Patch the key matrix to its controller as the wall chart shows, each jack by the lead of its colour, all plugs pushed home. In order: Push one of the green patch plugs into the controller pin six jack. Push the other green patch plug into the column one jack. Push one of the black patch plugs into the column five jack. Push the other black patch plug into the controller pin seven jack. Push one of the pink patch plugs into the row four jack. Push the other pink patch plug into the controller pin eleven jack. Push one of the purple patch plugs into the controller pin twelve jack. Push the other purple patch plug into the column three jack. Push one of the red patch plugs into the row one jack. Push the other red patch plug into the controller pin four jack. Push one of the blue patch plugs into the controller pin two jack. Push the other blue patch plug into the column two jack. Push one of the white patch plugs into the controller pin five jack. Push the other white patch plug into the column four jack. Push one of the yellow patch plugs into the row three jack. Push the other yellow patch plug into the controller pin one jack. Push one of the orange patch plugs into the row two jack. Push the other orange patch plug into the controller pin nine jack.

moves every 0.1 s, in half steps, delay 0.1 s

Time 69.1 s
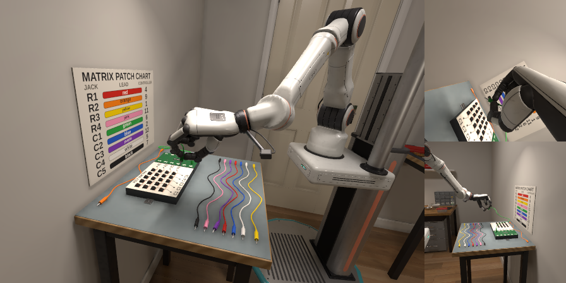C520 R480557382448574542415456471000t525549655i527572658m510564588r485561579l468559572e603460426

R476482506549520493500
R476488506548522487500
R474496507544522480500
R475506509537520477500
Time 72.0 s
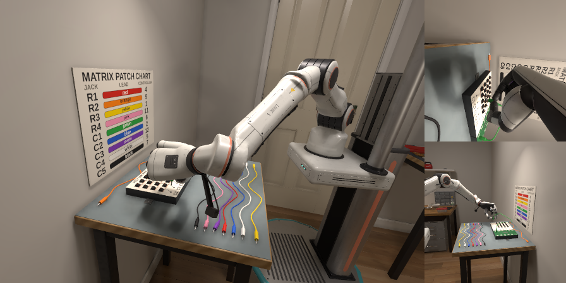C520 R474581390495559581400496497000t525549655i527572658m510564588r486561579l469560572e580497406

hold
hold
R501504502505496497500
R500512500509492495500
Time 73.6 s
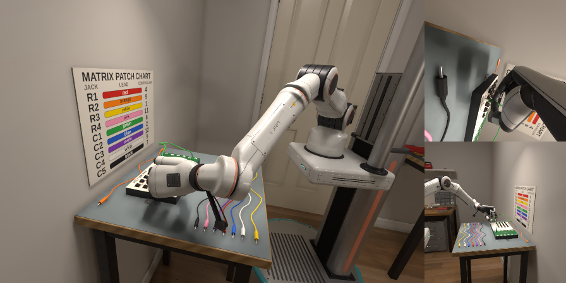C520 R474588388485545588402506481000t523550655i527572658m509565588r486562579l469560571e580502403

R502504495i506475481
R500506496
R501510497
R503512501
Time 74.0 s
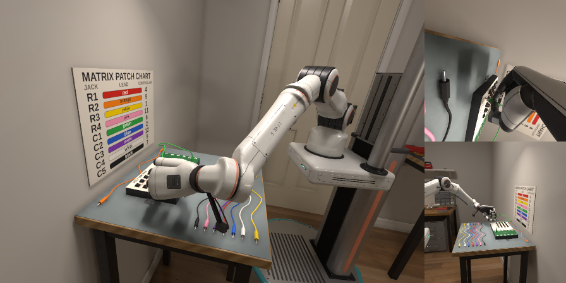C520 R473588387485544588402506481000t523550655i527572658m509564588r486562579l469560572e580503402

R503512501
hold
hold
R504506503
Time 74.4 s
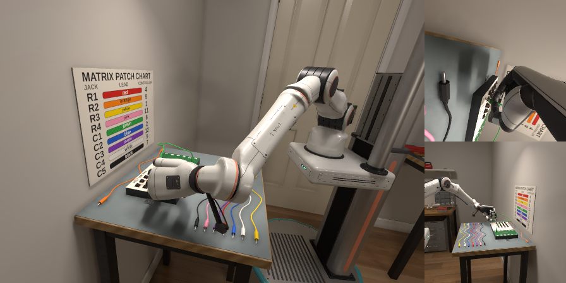C520 R473588387485545588402506481000t522550655i527573658m509565588r486562579l469560572e580503402

R504500503
R504494503499500503500
R503488505499500507500
R502488508498500513500
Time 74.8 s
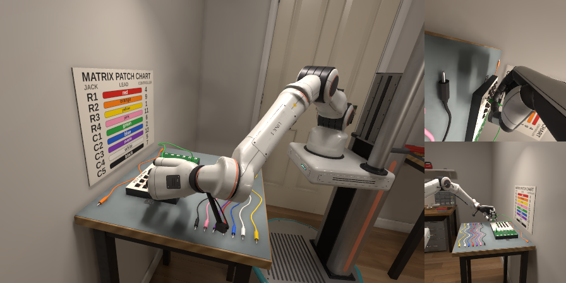C520 R473587387485545588402505480000t524550655i527572658m509565588r486562579l469560572e580502402

R500492509494500515500
R501496506496500509500
hold
hold
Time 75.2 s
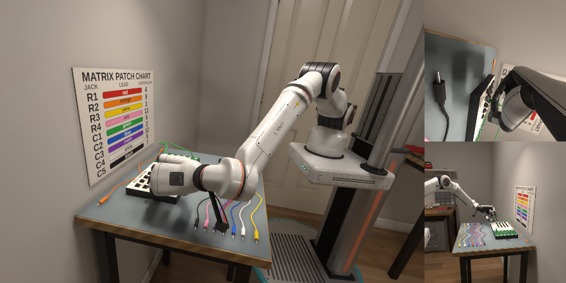C520 R473586389481546587402497480000t524550655i527572658m509565588r486562579l469560572e581500403

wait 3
R502498503
R502498503501500502500
hold
hold
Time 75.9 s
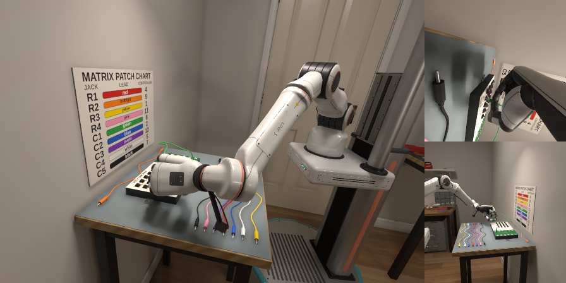C520 R473586389481545587402496480000t524550655i527572658m509565588r486562579l469560572e581500403

hold
R502492503497506499500
R503484505492510498500
R501476506487516498500
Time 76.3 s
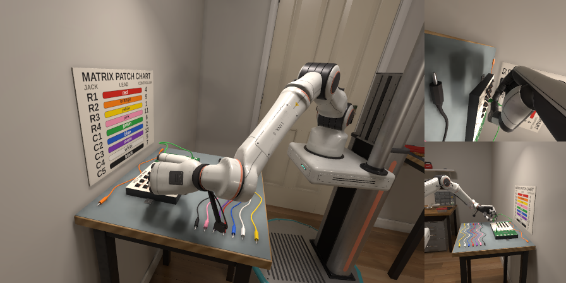C520 R473585389484547587401497484000t524550655i527572658m509565588r486562579l469560572e581500403

R499472507486520499500
R499476507488518500500
R501482506491512500500
R502490503496506500500
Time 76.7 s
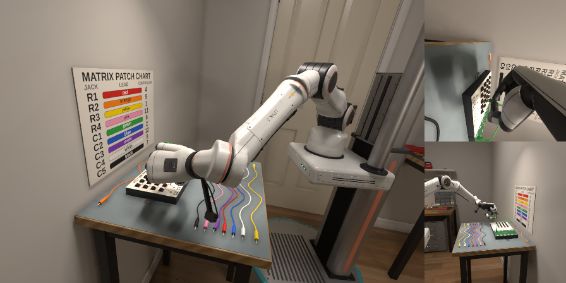C520 R473581390495555583400496497000t524550655i527572658m509565588r486562579l469560572e579500404

hold
R503498501
hold
hold
R502502503503498498500
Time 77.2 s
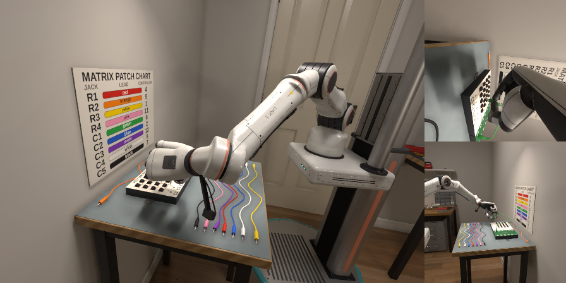C520 R473581390496556583400496497000t524550655i527572658m509565588r486562579l469560572e579500404

R502508503507494496500
R499516503510490497500
R499518503511486496500
R500520504513486495500
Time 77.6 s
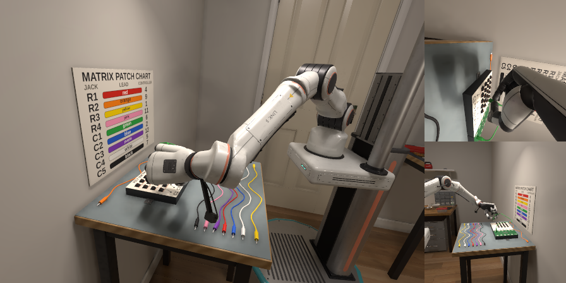C520 R473583390493551586400499492000t524550655i527572658m509565588r486562579l469560572e579501404

R500518504513486495500
R502520503510488497500
R502514503506490499500
R504510503504494500500
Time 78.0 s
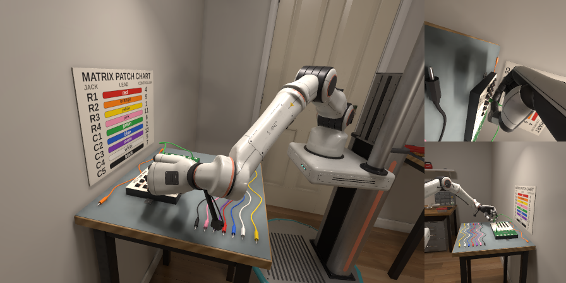C520 R472587391485542589402504482000t524550655i527572658m509565588r486562579l469560572e579502403

R504508500
R506508499
R509508495t506526486
R512508493
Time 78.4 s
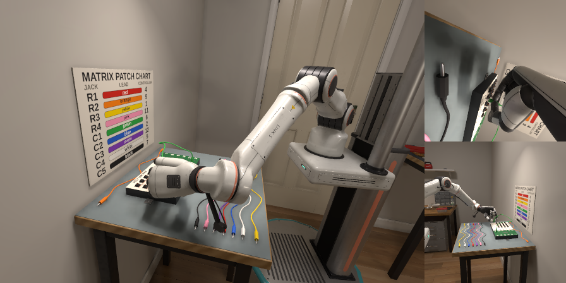C520 R472587390484541590402504481000t523550655i527572658m509565588r486562579l469560572e579503403

R513508490
R511508491
R509508495
R504510495501500502500
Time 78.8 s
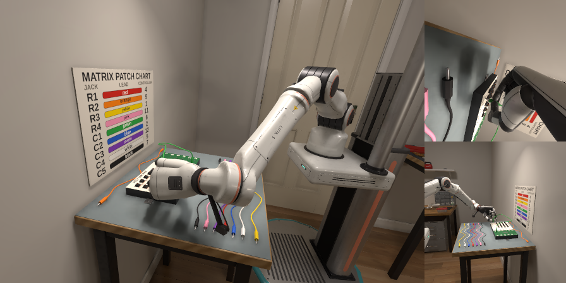C520 R474587388484541590402504481000t524550655i527572658m509565588r486562579l469560572e580503402

R500510496502500503500
R501512497
R503516501
hold
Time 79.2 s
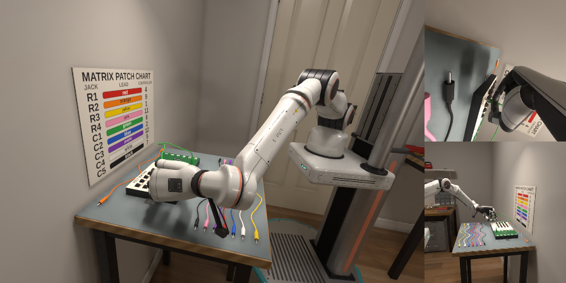C520 R473588388483540590402503481000t523550655i527572658m509565588r486562579l469560572e580505401

Rt505526486
hold
hold
hold
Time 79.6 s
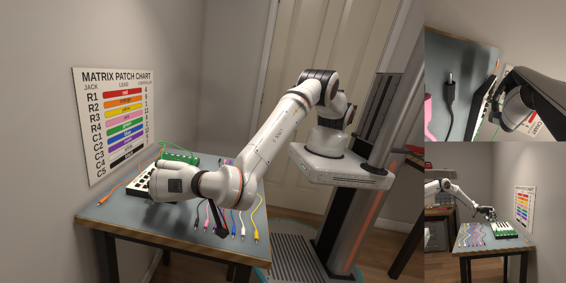C520 R473588387483540590402503480000t521550655i526573658m509565588r486562579l469560572e580505401

R504508503
R502502503
R502496503499500503500
R501490506497500504500
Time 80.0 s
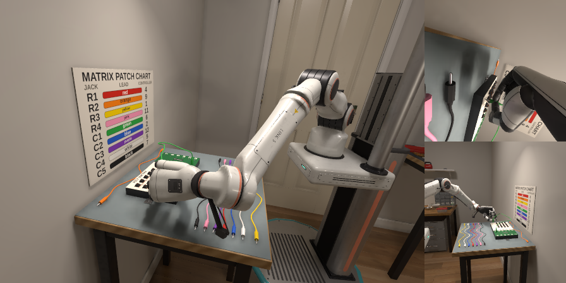C520 R473588387483540590402503480000t522550655i527573658m509565588r486562579l469560572e580504401

R502490508495500507500
R501492511494502510500
R502496508
R502496503498500501500
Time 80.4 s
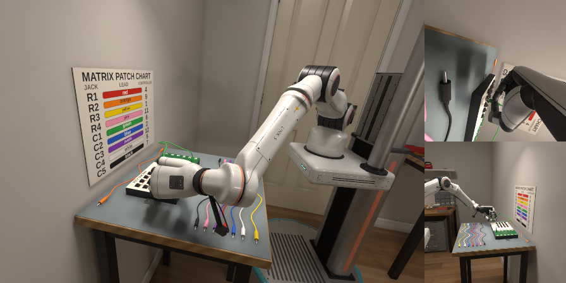C520 R473587389482542589402497481000t523550655i527573658m509565588r486562579l469560572e580502402

hold
hold
R496500505499500503500
R490502508500500504500
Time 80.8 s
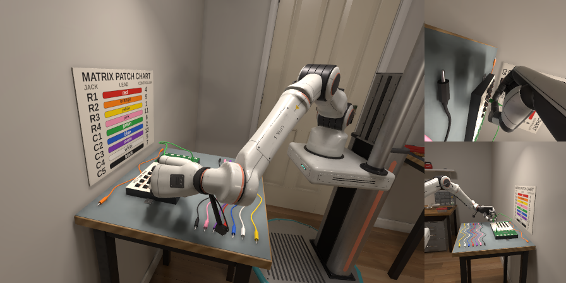C520 R473587389481543588402496481000t523550655i527573658m509565588r486562579l469560572e580501402

R493506508500500504500
R498508505
R503508501501500502500
R505508497
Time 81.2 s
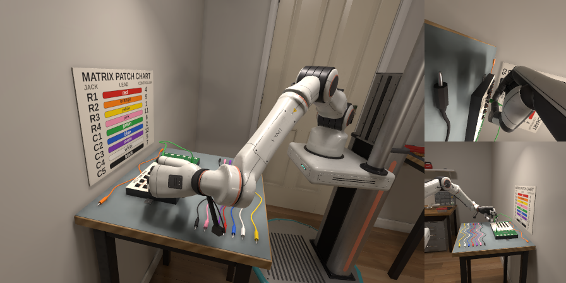C520 R471588390480542589402494481000t522550655i527573658m509565588r486562579l469560572e580503402

R509508495
R512508493
R514508492
R512508493
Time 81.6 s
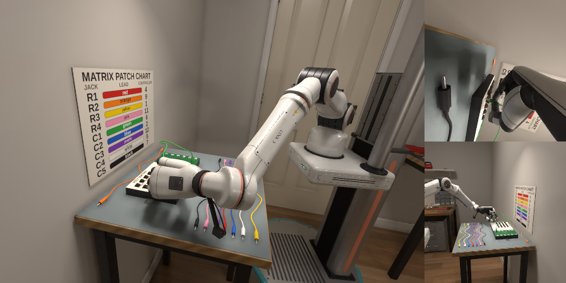C520 R473588388480542589402494481000t522550655i526573658m509565588r486562579l469560572e580503401

R507508496
R500502500499500503500
R500504500
R501508502
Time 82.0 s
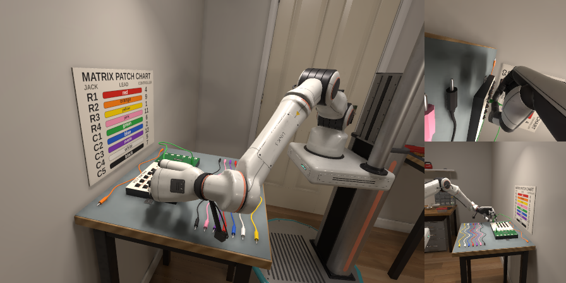C520 R473588387480542589402493481000t522550655i527573658m509565588r486562579l469560572e580504401

hold
hold
R503510501
hold
